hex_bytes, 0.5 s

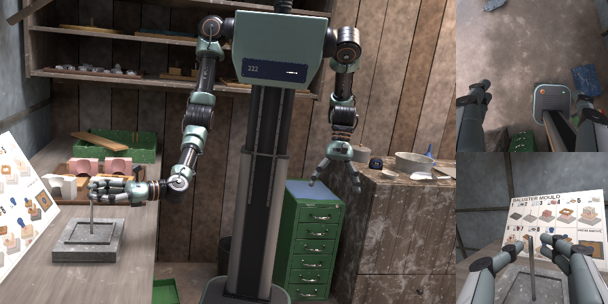R -332 423 989, -91 -1 -40, -40 0 92, 25, tips 0 -22 146, 12 21 147, -12 21 147. L 394 401 1184, -4 95 -29, -99 0 15, 126, tips 0 75 145, 12 -74 147, -12 -74 147. Base. Camera 1377, 3 26 96, 100 -10 0

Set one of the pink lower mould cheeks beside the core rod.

7F6B695D979D7CE80933B8005F7806800A13805800A138057FB7FD7FD800800800000800800800800800800800800800800800800
